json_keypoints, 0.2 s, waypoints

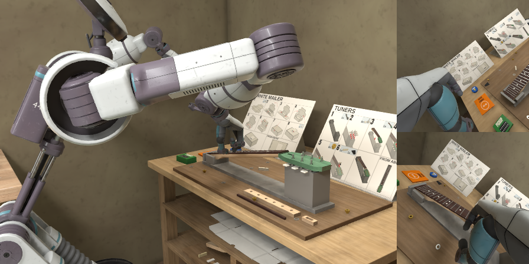R 594 68 137, 0 -2 -100, 93 37 -1, 13, tips 24 35 133, 26 82 136, 9 55 92. L 561 516 352, 0 0 -100, -100 0 0, 42, tips 21 -16 153, 21 -101 155, 9 -55 92. Base. Camera -19 -1274 566, 33 92 -23, 94 -35 -4
{"right": {"points": [594.4, 69.6, 257.3, 579.1, 61.7, 137.4, 609.4, 73.7, 137.2], "thumb": [24.0, 35.0, 133.0], "index": [25.7, 81.5, 135.6], "middle": [8.7, 54.6, 92.5]}, "left": {"points": [560.5, 516.2, 472.3, 530.0, 516.5, 352.2, 591.7, 516.5, 352.4], "thumb": [21.0, -15.6, 153.1], "index": [21.5, -100.7, 154.9], "middle": [8.8, -54.6, 92.4]}, "base": [0.0, 0.0, 0.000]}

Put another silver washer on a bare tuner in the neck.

{"right": {"points": [581.8, 86.0, 212.5, 567.1, 77.4, 92.5, 597.1, 93.0, 92.5], "thumb": [24.0, 35.0, 132.9], "index": [25.6, 81.9, 135.5], "middle": [8.7, 54.7, 91.3]}, "left": {"points": [561.0, 515.1, 472.3, 530.7, 515.3, 352.2, 592.2, 515.3, 352.4], "thumb": [21.0, -15.8, 153.2], "index": [21.1, -100.1, 154.9], "middle": [8.8, -54.2, 92.1]}, "base": [-0.1, 0.0, 0.001]}
